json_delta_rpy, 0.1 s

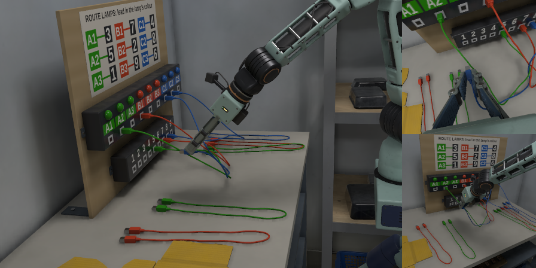R 557 158 151, 67 2 -74, 3 -100 0, 14. Base. Camera 145 1249 570, 32 -89 -32, -95 -31 -7

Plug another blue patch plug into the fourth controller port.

{"arm": {"position": {"x": 4.3, "y": -19.7, "z": 3.1}, "grip": 0.00}}
